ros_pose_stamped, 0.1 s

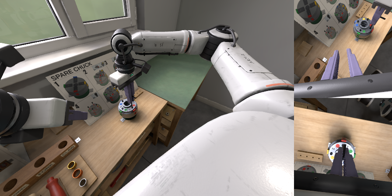R 460 -168 152, 2 1 -100, -35 94 0, 5. L 407 35 242, 47 -27 -84, -50 -87 0, 23. Base. Camera 137 -46 505, 58 -39 -71, -56 -83 0
right_pose: {position: {x: 0.4600, y: -0.1684, z: 0.1524}, orientation: {x: -0.176, y: 0.984, z: 0.002, w: 0.010}}
right_gripper: {position: 0.0046}
left_pose: {position: {x: 0.4070, y: 0.0350, z: 0.2420}, orientation: {x: 0.926, y: -0.248, z: 0.276, w: 0.073}}
left_gripper: {position: 0.0225}
base: {forward: 0.0000, left: 0.0000, turn_left: 0.000}

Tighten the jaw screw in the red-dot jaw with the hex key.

right_pose: {position: {x: 0.4609, y: -0.1688, z: 0.1494}, orientation: {x: -0.024, y: 1.000, z: 0.001, w: 0.010}}
right_gripper: {position: 0.0000}
left_pose: {position: {x: 0.4069, y: 0.0348, z: 0.2420}, orientation: {x: 0.926, y: -0.248, z: 0.276, w: 0.073}}
base: {forward: -0.0001, left: 0.0000, turn_left: 0.000}
